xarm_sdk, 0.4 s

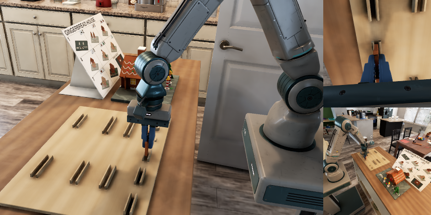R 472 143 56, 0 0 -100, 100 -1 0, 6. Base. Camera 363 773 513, 11 -88 -47, -99 -15 6
arm.set_servo_cartesian([472.3, 142.7, 56.5, 179.8, -0.2, 89.7])
arm.set_gripper_position(46)
base.move(0.0, 0.0, 0.0)

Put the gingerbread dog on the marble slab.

arm.set_servo_cartesian([478.6, 56.6, 74.9, 179.9, 1.6, 89.5])
arm.set_gripper_position(1)
